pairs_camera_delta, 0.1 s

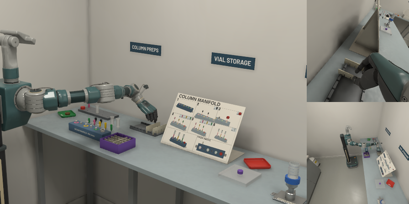R -1 110 2310, 19 84 50, 75 20 -63, 3, tips 15 34 124, 16 59 126, 7 44 74, -10 40 66, -21 39 59. Base. Camera 1633, 3 -96 -27

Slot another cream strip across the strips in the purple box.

position x=+0 y=+16 z=+4 rotation rx=-0.1 ry=+0.0 rz=+0.0 grip=-1 thumb thumb_x=+0 thumb_y=+0 thumb_z=+0 index index_x=+0 index_y=+1 index_z=+0 middle middle_x=+0 middle_y=+0 middle_z=-1 ring ring_x=+0 ring_y=+0 ring_z=+0 little little_x=-1 little_y=+0 little_z=-1 | base forward=+0 left=+0 turn_left=+0.0
